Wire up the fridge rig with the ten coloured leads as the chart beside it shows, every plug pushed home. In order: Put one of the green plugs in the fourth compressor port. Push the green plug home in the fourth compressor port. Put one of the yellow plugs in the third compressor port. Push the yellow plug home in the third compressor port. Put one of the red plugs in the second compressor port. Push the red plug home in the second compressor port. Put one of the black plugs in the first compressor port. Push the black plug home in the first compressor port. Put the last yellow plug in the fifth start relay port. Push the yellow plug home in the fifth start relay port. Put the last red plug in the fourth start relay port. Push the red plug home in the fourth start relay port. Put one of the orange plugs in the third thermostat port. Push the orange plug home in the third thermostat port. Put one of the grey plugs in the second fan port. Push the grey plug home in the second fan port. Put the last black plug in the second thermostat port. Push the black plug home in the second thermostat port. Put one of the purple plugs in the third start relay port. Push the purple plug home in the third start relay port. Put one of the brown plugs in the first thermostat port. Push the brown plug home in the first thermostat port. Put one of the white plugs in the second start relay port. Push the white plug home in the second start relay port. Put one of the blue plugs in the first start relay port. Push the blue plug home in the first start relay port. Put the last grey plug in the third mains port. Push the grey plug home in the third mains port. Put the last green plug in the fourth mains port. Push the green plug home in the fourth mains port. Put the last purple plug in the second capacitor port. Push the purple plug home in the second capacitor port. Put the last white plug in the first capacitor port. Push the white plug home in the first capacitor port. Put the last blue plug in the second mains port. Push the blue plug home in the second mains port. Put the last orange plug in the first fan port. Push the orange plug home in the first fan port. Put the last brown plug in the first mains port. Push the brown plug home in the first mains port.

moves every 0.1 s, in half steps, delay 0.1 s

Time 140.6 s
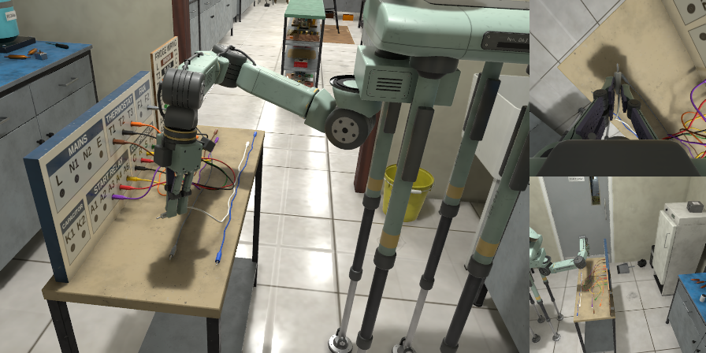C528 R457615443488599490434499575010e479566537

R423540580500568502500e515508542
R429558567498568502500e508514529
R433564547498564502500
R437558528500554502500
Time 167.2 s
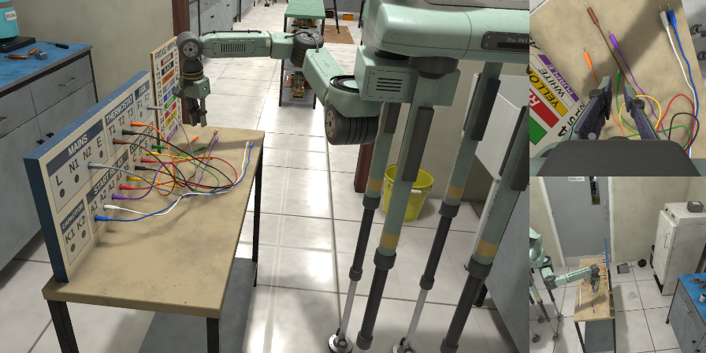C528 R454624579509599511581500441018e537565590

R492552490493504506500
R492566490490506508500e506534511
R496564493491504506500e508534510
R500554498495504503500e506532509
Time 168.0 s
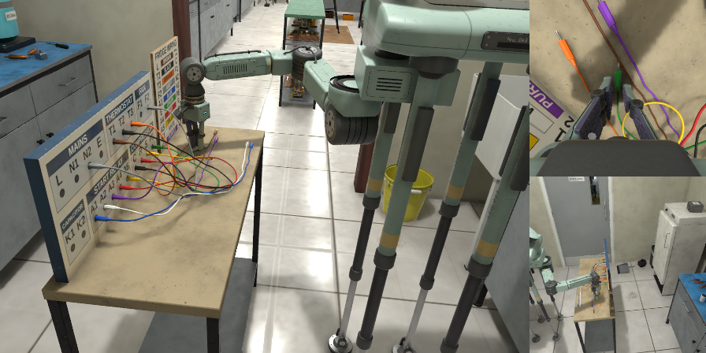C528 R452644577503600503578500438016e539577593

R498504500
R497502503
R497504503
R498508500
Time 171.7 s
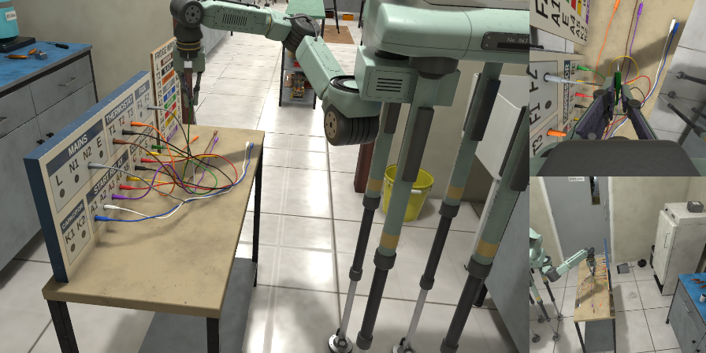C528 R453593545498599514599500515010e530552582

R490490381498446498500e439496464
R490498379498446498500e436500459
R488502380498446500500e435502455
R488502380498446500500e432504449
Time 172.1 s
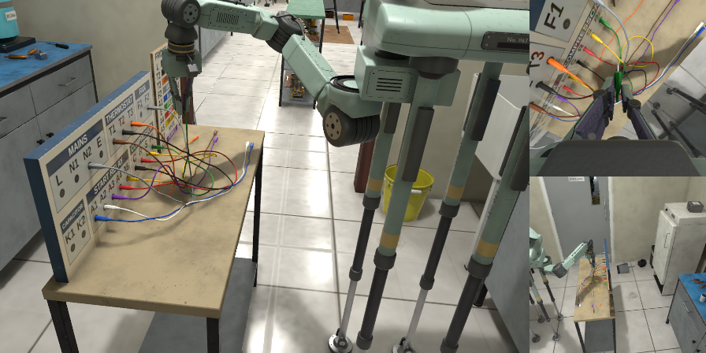C528 R450591519493599512585499553010e516551574

R486504380498446500500e432506443
R483506383498448500500e433508439
R481512383500448500500e434512432
R475518387500450500500e438514430
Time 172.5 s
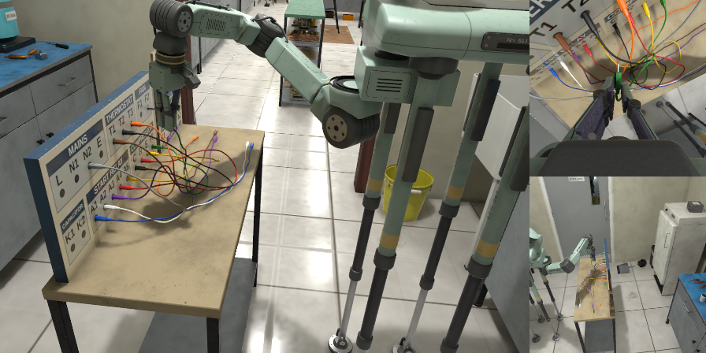C528 R447591493489599508556499583010e501552562

R463526397498452502500e442522431
R453532418498458502500e453526443
R441530454498466500500e464528459
R436520487498474500500
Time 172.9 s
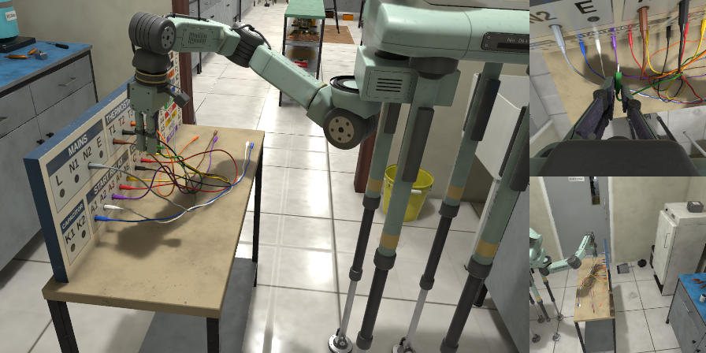C528 R439597471487599504523499597010e488556547

R446508506
R459502507498496502500
R470500504
R480500504
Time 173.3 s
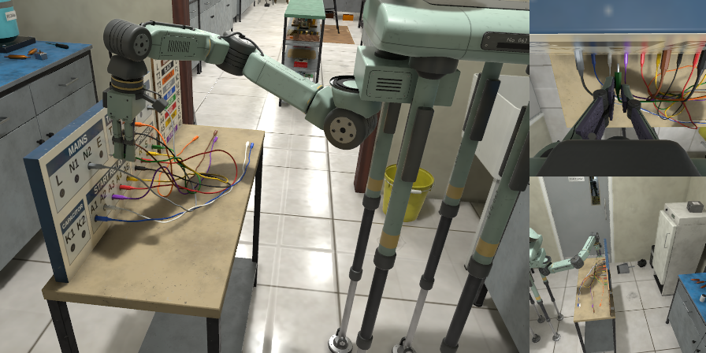C528 R427599470487599501511500599010e484560542

R486500503
R488500501
R490500500
R490500502
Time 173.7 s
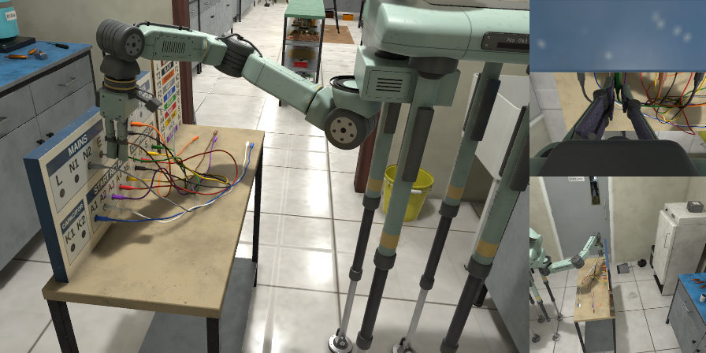C528 R424600470486599501511500599010e483561541

hold
hold
R496500501
hold
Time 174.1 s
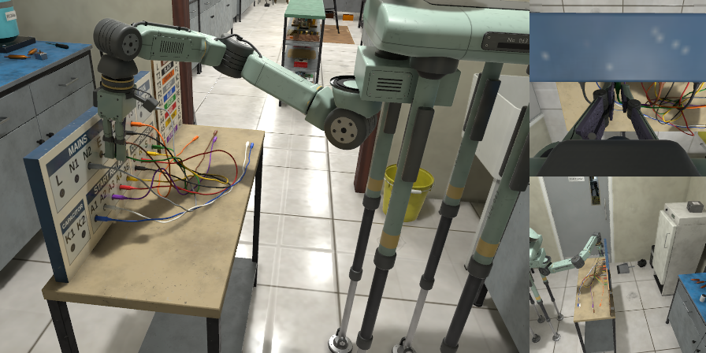C528 R423600470487599501511500599010e483561540

hold
R492500502
R486500501500502502500
R482500504501502504500
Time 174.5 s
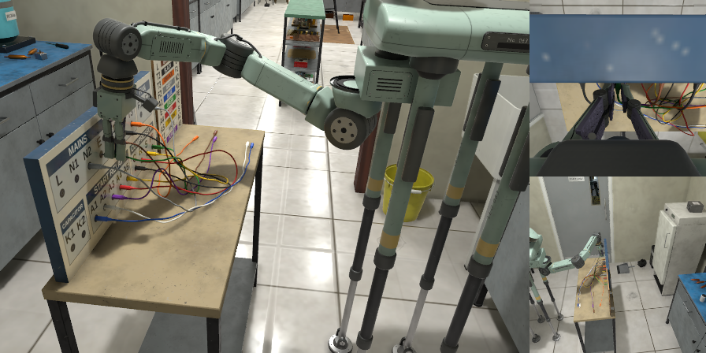C528 R423599470487599501511500599010e482561540

R482500504
hold
R492500502498500502510
R496500501498500502508
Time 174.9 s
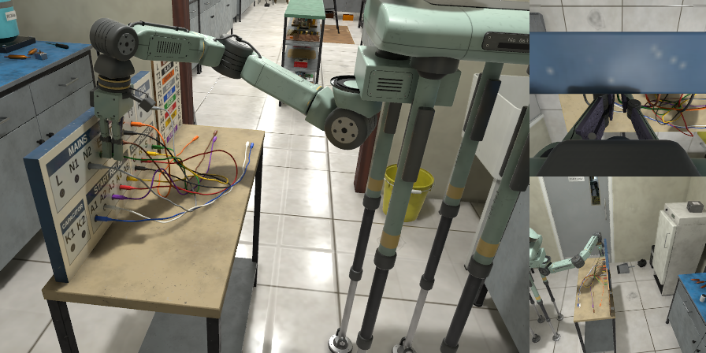C528 R421599470487599502511500599010e482561539

hold
hold
hold
R516504501e506492509
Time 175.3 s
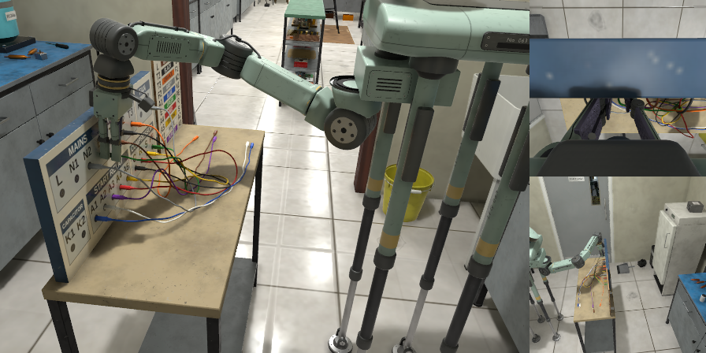C528 R421599471486599501511500599018e482562540

R541512501e513492524
R542510503
R520504506
R497502507
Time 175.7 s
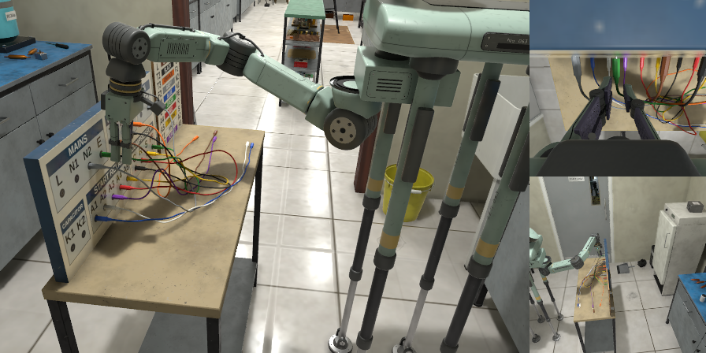C528 R427601471485599501511500599018e484561544

R485502505500498500500
R475502506501498506500
R465500510503500512500
R464500512501502514500
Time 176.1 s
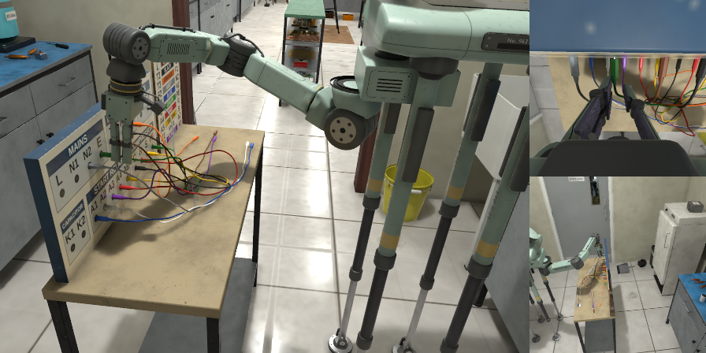C528 R426601471485599501509500600019e484561544

R465500510
R465500510
hold
hold
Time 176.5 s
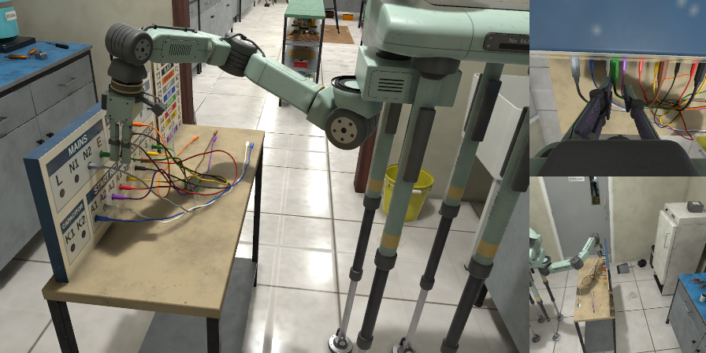C528 R425601472483598501507500600018e484562544

hold
R484500501
R503496493
R515482493e511476504
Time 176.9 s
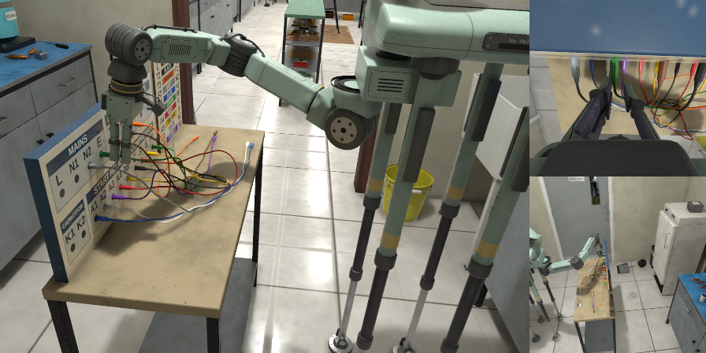C528 R425601472482598501508500600018e484562544

R528464498e513472505
R545450511500508502500e522470518
R557448528500512500500e532470532
R564466560500518500500e545478558
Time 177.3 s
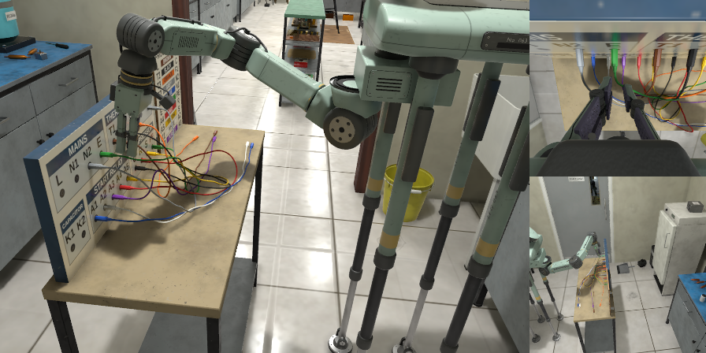C528 R431595472479598502512500599018e487556546

R562486589500524498500e558492579
R552498609500532498500e566500586
R538504619500536498500e567506582
R529504623499538496500e570508577
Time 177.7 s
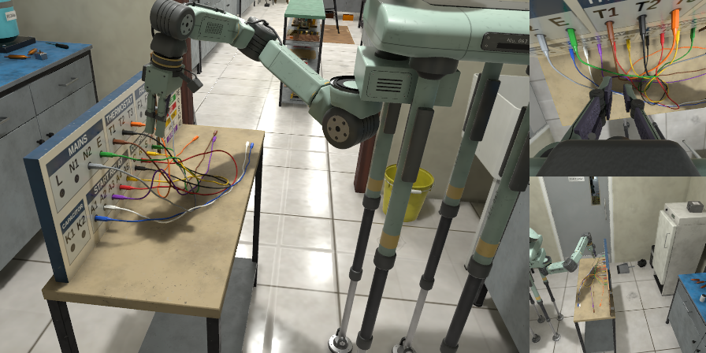C528 R444590489479598505529501596018e500554561

R523502622497540497500e572508568
R518502621497540497500e570510558
R517502625499540496500e571510552
R515500624500540498500e569508544
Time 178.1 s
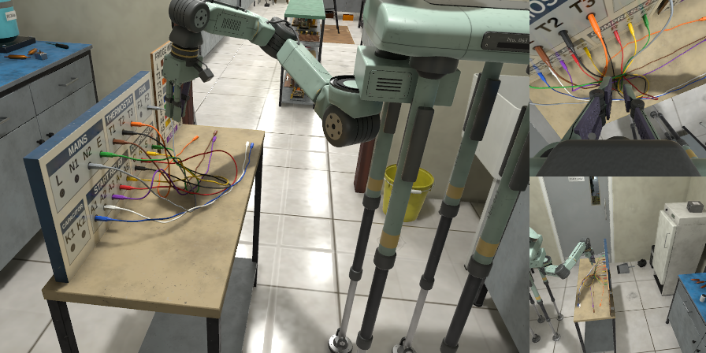C528 R450591515483598509556502583018e516556577

R514500620500540498500e565508537
R514500622500540498500e562508531
R514502622500540498500e559508526
R514508620500540498500e554510523
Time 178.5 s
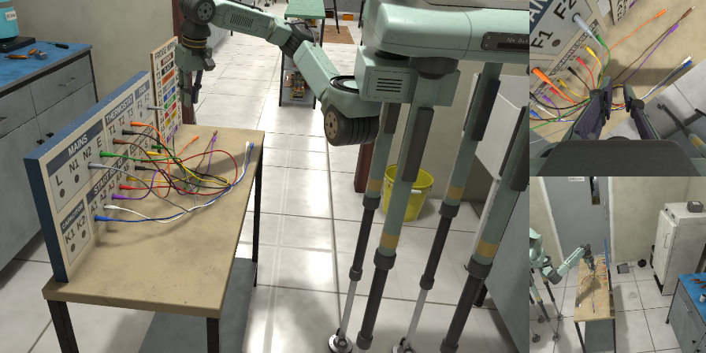C528 R454591542488598512578502562018e531558585

R514514622500540498500e552512521
R515526617500540498500e545516519
R516542611500540498500e541522518
R515560605500540498500e537530519
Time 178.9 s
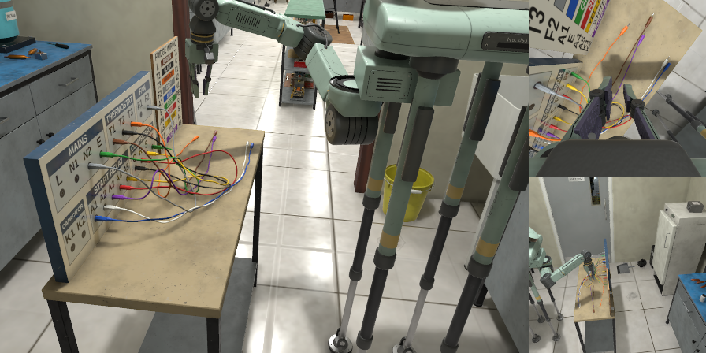C528 R458594568493599514593502536018e543561590

R515570595500538500500e532534517
R513578579500536500500e526536515
R512580563502534498500
R508570547502526500500
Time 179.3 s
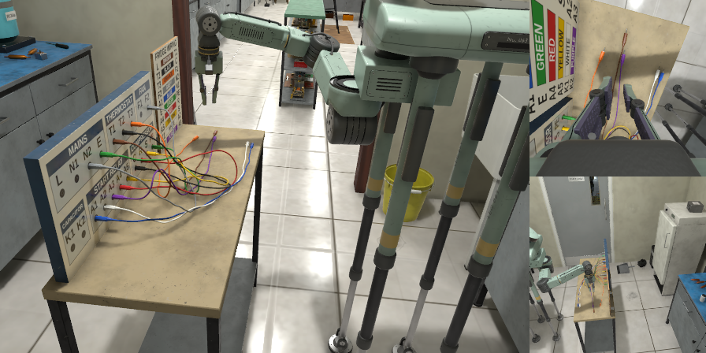C528 R462609589498599514600501508018e550569594

R508556535500520500500
R506542525500514500500
R503528516500508500500
R502514508
